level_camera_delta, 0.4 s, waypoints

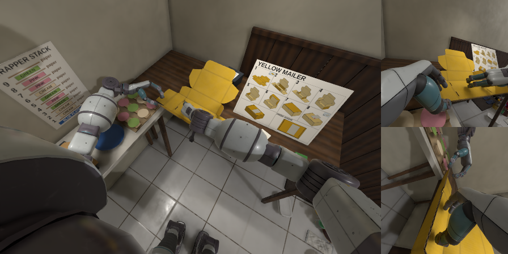R 31 690 540, 38 77 52, -75 -7 66, 74, tips 21 11 154, 30 106 155, 6 106 154. L -189 661 622, 69 66 -30, -58 26 -77, 34, tips 21 -31 153, 30 -86 155, 6 -85 154. Base. Camera 1521, 0 84 54, 100 0 0

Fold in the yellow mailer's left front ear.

R500518500500500500501t501499500i500499500m500500500 L536517473504500497501t500501500i500500499m500500500 B500500500
